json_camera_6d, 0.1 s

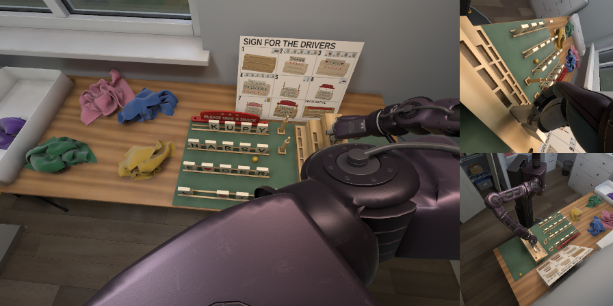R 341 -51 566, 28 5 96, -96 2 28, 8, tips 13 31 104, 18 51 104, 3 51 102, -8 34 55, -18 33 50. Base. Head -32 64. Camera 656, 0 -44 -90
{"arm": {"position": [0.341, -0.051, 0.566], "rotation": [0.000, 0.998, -0.055, -0.960, 0.016, 0.280], "gripper": 0.008, "thumb": [0.013, 0.031, 0.104], "index": [0.018, 0.051, 0.104], "middle": [0.003, 0.051, 0.102], "ring": [-0.008, 0.034, 0.055], "little": [-0.018, 0.033, 0.050]}, "base": [0.000, 0.000, 0.000], "head": [-0.558, 1.116]}

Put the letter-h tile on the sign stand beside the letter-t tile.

{"arm": {"position": [0.346, -0.050, 0.570], "rotation": [-0.032, 0.996, -0.079, -0.979, -0.015, 0.205], "gripper": 0.000, "thumb": [0.013, 0.039, 0.101], "index": [0.018, 0.048, 0.103], "middle": [0.004, 0.047, 0.101], "ring": [-0.008, 0.034, 0.055], "little": [-0.017, 0.033, 0.049]}, "base": [0.000, 0.000, 0.000], "head": [-0.558, 1.116]}
